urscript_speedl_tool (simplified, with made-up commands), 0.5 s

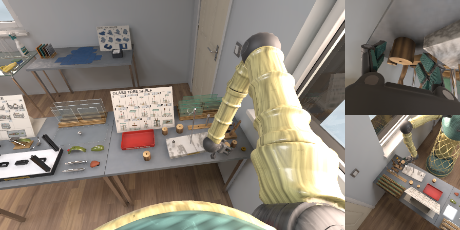R 332 855 576, 56 71 43, -60 0 80, 84. Base. Head -23 45. Camera 893, 0 71 71, 100 0 0

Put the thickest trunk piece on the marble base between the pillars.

speedl(in_tool([-0.001, 0.000, 0.029, 0.00, 0.00, 0.00]), a=5)
rq_move(63)
set_base([0.000, 0.000, 0.000])
set_head([0.00, 0.00])
